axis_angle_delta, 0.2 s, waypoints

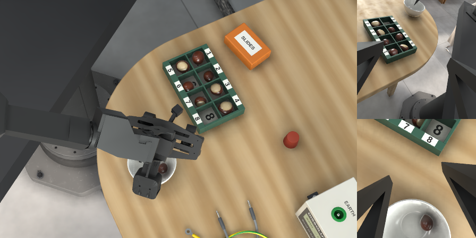R 437 -148 93, -1 55 -84, 98 16 9, 52. L 321 194 206, 18 -89 -41, -97 -22 6, 66. Camera 625 -545 1199, -16 35 -92, 88 47 3

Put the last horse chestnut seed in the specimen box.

right position: -0.3 -2.8 0.0; rotation: -0.46 -0.38 -0.80 7.7
left position: 0.0 0.0 0.0; rotation: 0.85 -0.41 -0.33 0.1
